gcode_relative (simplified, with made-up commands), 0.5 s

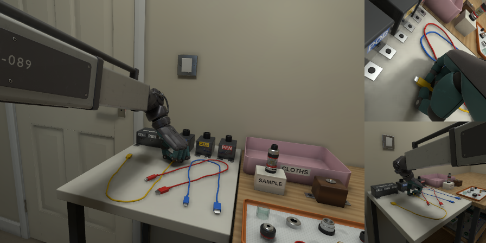R 717 -148 -7, 2 11 -99, -17 -98 -11, 0, tips 18 35 103, 20 58 100, 6 35 84, -8 31 76, -18 32 68. Base. Camera 36 -300 302, 96 18 -22, 20 -98 6

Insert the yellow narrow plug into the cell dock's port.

G91 G1 X-14.3 Y-24.5 Z37.9 A-1.3 B0.3 C1.2 S0.0
M100 (thumb) -0.3 2.6 -0.1
M100 (index) 0.6 -4.7 -1.9
M100 (middle) 0.1 -1.8 -5.9
M100 (ring) 0.3 -1.6 -5.8
M100 (little) 0.6 -1.4 -6.3
